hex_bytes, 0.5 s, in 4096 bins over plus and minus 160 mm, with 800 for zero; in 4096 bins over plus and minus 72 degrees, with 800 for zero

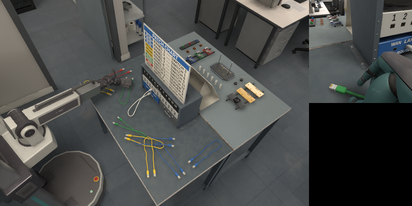R -205 1350 1213, 7 79 61, 99 0 -11, 10, tips 15 27 122, 15 67 123, 6 36 87, -8 31 79, -19 32 71. Base. Camera 1400, 0 80 59, 100 0 0

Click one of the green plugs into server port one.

8C9871A307F07F7811E76800800800800800800800800800800800800800800800800800800
